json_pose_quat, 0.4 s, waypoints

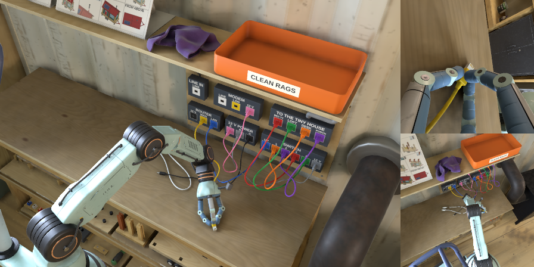R 402 -294 18, -61 -57 -55, -79 49 36, 5, tips 0 -14 146, 3 2 142, -10 10 146. Base. Camera -344 -696 1298, 61 38 -70, 52 -85 0
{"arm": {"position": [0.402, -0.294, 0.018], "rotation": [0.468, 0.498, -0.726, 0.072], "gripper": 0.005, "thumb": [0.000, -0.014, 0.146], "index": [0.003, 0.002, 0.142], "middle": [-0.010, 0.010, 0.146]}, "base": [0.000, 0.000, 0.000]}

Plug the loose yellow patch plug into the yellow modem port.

{"arm": {"position": [0.402, -0.294, 0.020], "gripper": 0.000, "thumb": [0.000, -0.009, 0.144], "index": [0.004, 0.002, 0.142], "middle": [-0.005, 0.000, 0.142]}}
